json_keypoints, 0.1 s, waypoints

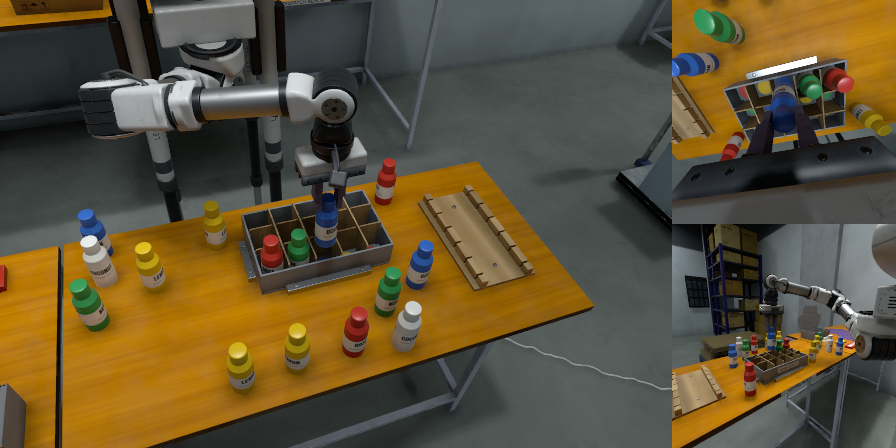R 667 118 192, 0 0 -100, -1 -100 0, 28. Base. Camera 1255 -124 824, -62 28 -73, 34 94 6
{"arm": {"points": [667.7, 117.4, 312.4, 667.5, 141.9, 192.5, 667.1, 94.0, 192.3]}, "base": [0.0, 0.0, 0.000]}

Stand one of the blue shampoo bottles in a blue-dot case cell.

{"arm": {"points": [667.1, 118.2, 308.3, 667.4, 138.9, 188.3, 667.2, 96.9, 188.4]}, "base": [-0.6, -0.2, 0.000]}
